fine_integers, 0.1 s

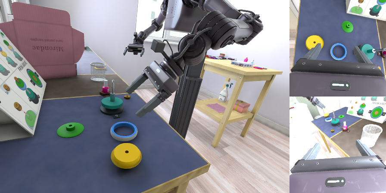R 338 -44 1023, 27 90 -34, 95 -31 -7, 110. L 388 627 988, 66 -1 -75, 21 -96 20, 100. Base. Camera 446 1011 1173, -20 -90 -40, -98 16 12
33832,-4436,102328,-17401,-11950,-11560,11000,38757,62720,98771,28091,4047,10524,10000,0,0,0

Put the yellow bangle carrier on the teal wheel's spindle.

33793,-4481,102276,-17384,-11948,-11576,11000,39425,66129,97325,29229,5175,9105,10000,0,0,1
